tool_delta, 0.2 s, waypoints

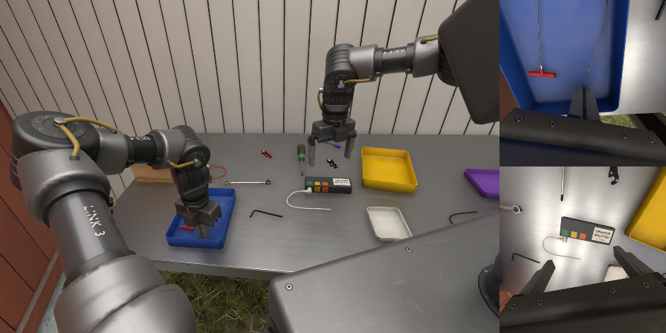R 214 442 688, 0 100 0, 96 0 27, 110. L -163 558 510, 0 100 1, 90 1 -43, 3. Camera 584, -4 55 83, 100 7 0

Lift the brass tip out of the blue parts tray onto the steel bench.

R500500500 L500499462500500500497
